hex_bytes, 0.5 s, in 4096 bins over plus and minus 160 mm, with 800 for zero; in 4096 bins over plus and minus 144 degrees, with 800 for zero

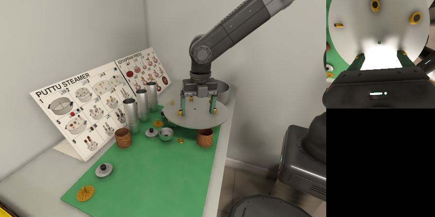R 116 317 515, 0 100 -1, 100 0 5, 96. Base. Camera 468, -2 50 86, 100 4 0

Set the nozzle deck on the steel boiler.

D8AA8F7BF7FD7FF923000800800800
